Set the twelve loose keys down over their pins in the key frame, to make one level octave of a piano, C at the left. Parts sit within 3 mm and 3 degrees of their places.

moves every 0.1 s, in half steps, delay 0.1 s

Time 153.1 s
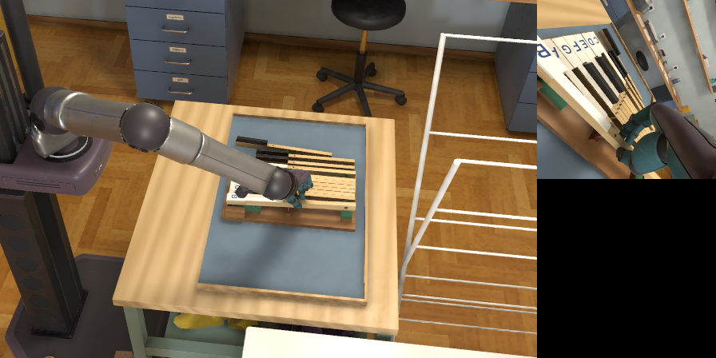C546 R528845557536593502508495600007t515535624i523558625m506558625r490543556l478542551e443743513

R499506501499500499500
hold
hold
hold
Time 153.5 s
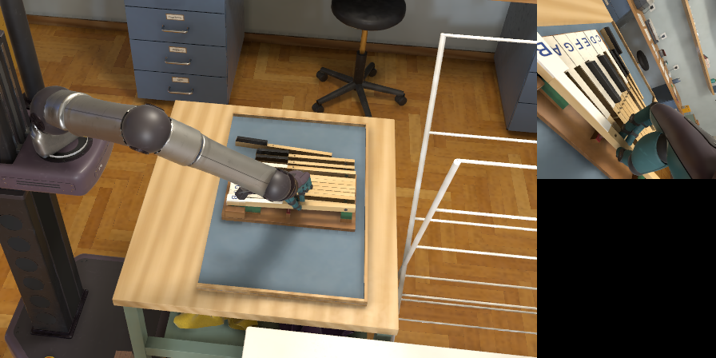C546 R528847557537593502508495600007t515535624i523558625m506558625r490543556l478542551e443743513

R497498500499502499500
R497500500499504499500
R497504500497504497500
R497506500
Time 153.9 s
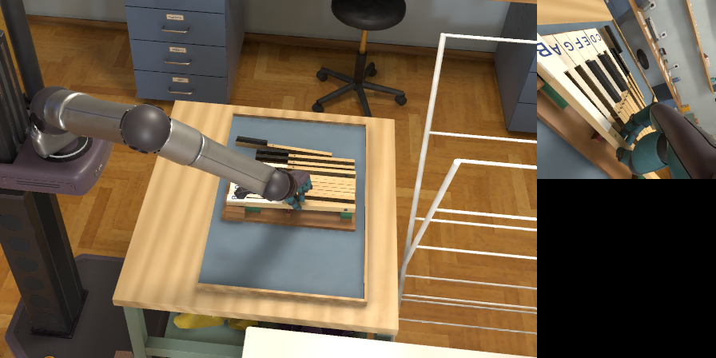C546 R527847557537593500509496600007t515535624i523558625m506558625r490543556l478542551e443743513

R497508500499502496500
R497506500
R497504500500500497500
hold
